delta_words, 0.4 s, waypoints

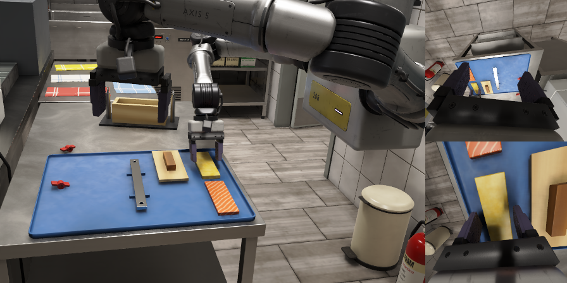R 14 527 1146, 7 96 -28, -97 0 -23, 62. L -118 236 681, -1 100 2, -100 -1 8, 94. Base. Camera 1415, 2 39 92, 100 -6 0

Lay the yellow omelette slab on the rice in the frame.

R down 11 close 3 L right 0 B500500500
